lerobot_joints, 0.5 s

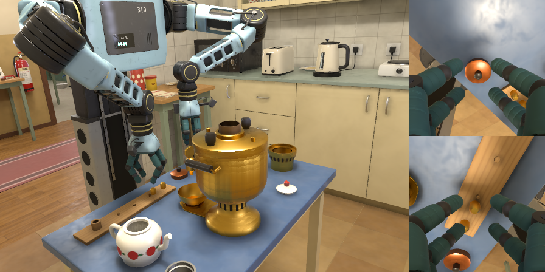R joints 83 27 -135 128 -128 59 85, 238 -106 77, 0 0 -100, -88 -48 0, 28, tips 19 -22 131, 19 22 131, -19 22 131, -19 -22 131. L joints 83 33 -125 136 -124 69 72, 231 97 131, 0 0 -100, 77 -64 0, 28, tips 19 22 131, 19 -22 131, -19 -22 131, -19 22 131. Torso joints 733. Base. Camera 910 -620 476, -62 72 -33, 77 64 -6
{"right_j1.pos": 83.2, "right_j2.pos": 27.3, "right_j3.pos": -134.6, "right_j4.pos": 127.6, "right_j5.pos": -128.3, "right_j6.pos": 58.7, "right_j7.pos": 85.2, "right_grip.pos": 25, "right_thumb_x.pos": 18.5, "right_thumb_y.pos": -22.1, "right_thumb_z.pos": 131.3, "right_index_x.pos": 18.6, "right_index_y.pos": 21.9, "right_index_z.pos": 130.9, "right_middle_x.pos": -18.6, "right_middle_y.pos": 21.5, "right_middle_z.pos": 130.9, "right_ring_x.pos": -18.6, "right_ring_y.pos": -21.8, "right_ring_z.pos": 131.1, "left_j1.pos": 83.2, "left_j2.pos": 32.7, "left_j3.pos": -124.9, "left_j4.pos": 136.1, "left_j5.pos": -123.8, "left_j6.pos": 69.0, "left_j7.pos": 72.0, "left_grip.pos": 25, "left_thumb_x.pos": 19.0, "left_thumb_y.pos": 22.0, "left_thumb_z.pos": 131.3, "left_index_x.pos": 18.6, "left_index_y.pos": -21.8, "left_index_z.pos": 131.2, "left_middle_x.pos": -18.6, "left_middle_y.pos": -21.8, "left_middle_z.pos": 131.1, "left_ring_x.pos": -18.6, "left_ring_y.pos": 21.9, "left_ring_z.pos": 131.2, "t1.pos": 732.9, "forward.pos": 0.0, "left.pos": 0.0, "turn_left.pos": 0.0}

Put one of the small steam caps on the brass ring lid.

{"right_j1.pos": 80.4, "right_j2.pos": 28.6, "right_j3.pos": -134.2, "right_j4.pos": 127.2, "right_j5.pos": -131.0, "right_j6.pos": 60.0, "right_j7.pos": 83.5, "right_grip.pos": 25, "right_thumb_x.pos": 18.5, "right_thumb_y.pos": -22.2, "right_thumb_z.pos": 131.3, "right_index_x.pos": 18.6, "right_index_y.pos": 22.1, "right_index_z.pos": 130.9, "right_middle_x.pos": -18.6, "right_middle_y.pos": 22.5, "right_middle_z.pos": 131.1, "right_ring_x.pos": -18.6, "right_ring_y.pos": -22.4, "right_ring_z.pos": 131.3, "left_j1.pos": 83.1, "left_j2.pos": 32.7, "left_j3.pos": -124.9, "left_j4.pos": 136.0, "left_j5.pos": -123.8, "left_j6.pos": 69.0, "left_j7.pos": 72.0, "left_grip.pos": 25, "left_thumb_x.pos": 18.9, "left_thumb_y.pos": 22.1, "left_thumb_z.pos": 131.4, "left_index_x.pos": 18.6, "left_index_y.pos": -22.1, "left_index_z.pos": 131.3, "left_middle_x.pos": -18.6, "left_middle_y.pos": -22.1, "left_middle_z.pos": 131.1, "left_ring_x.pos": -18.6, "left_ring_y.pos": 22.2, "left_ring_z.pos": 131.3, "t1.pos": 732.9, "forward.pos": 0.0, "left.pos": 0.1, "turn_left.pos": 0.0}
